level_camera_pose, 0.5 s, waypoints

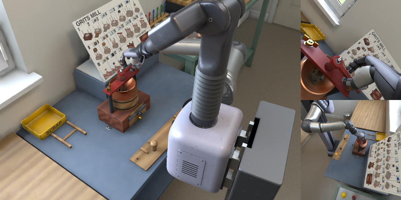R -99 788 1040, -15 98 11, -80 -19 57, 22, tips 12 22 104, 19 57 105, 5 57 106, -9 34 54. Base. Camera 1795, 0 69 73, 100 1 0
R475697510485598511420481557022t500500500i500500500m500500500r500500500 B500500500

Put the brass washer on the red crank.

R475692510485598511420481557023r501499501
